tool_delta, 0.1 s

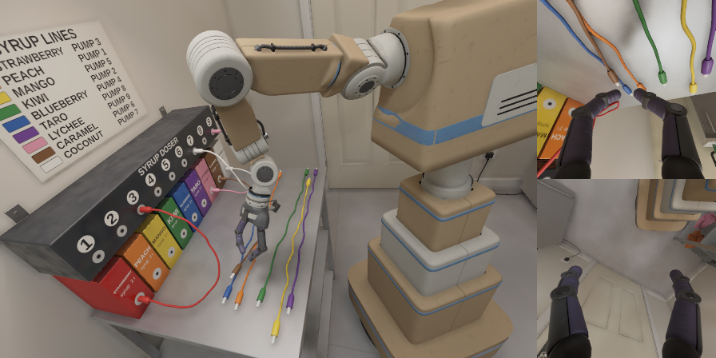R 696 324 954, 0 100 0, -97 0 -25, 126, tips 0 -74 146, 0 74 147. L -177 525 426, -40 87 -31, 71 8 -70, 18, tips 0 19 146, 0 -16 146. Base. Camera 609, -13 57 81, 98 22 0

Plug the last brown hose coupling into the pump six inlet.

R500500500 L497484524491494493527t500512501i500485502 B500500500
